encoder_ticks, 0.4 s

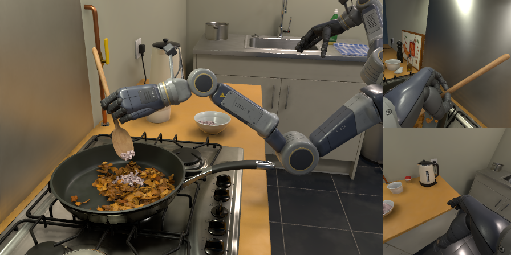R joints -59 91 59 99 -50 -98 -12, 531 -18 241, 6 52 -85, 100 -6 3, 96, tips 15 -12 123, 21 106 124, 4 106 125, -13 107 122, -28 104 102. L joints 59 60 -8 63 -9 -50 70, 496 797 201, 74 39 -55, 28 -92 -27, 0, tips 17 -34 107, 19 -53 109, 7 -45 63, -11 -43 56, -22 -42 51. Torso joints 544. Camera -284 1121 529, 73 -54 -41, -59 -81 1
1382,3078,2721,3172,1484,934,1909,96,15,-12,123,21,106,124,4,106,125,-13,107,122,-28,104,102,2717,2729,1959,2766,1944,1479,2845,0,17,-34,107,19,-53,109,7,-45,63,-11,-43,56,-22,-42,51,544

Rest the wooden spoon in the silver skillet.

1383,3078,2721,3172,1484,934,1909,96,15,-12,123,21,106,124,4,106,125,-13,107,122,-28,104,102,2724,2670,2014,2826,1955,1547,2920,0,18,-52,97,24,-32,90,7,-44,63,-10,-43,56,-21,-41,51,544
